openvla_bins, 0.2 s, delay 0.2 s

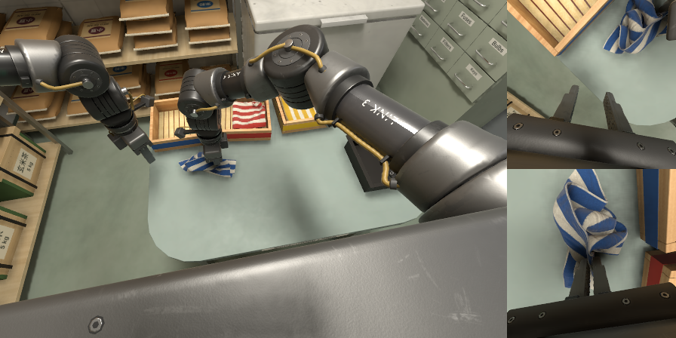R -120 -31 762, 0 49 87, -15 -86 49, 7. L -308 -44 667, 0 49 87, 71 61 -35, 41. Camera 681, 0 -49 -87

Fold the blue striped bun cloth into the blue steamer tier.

128 129 127 128 128 128 5 128 128 128 128 128 128 96
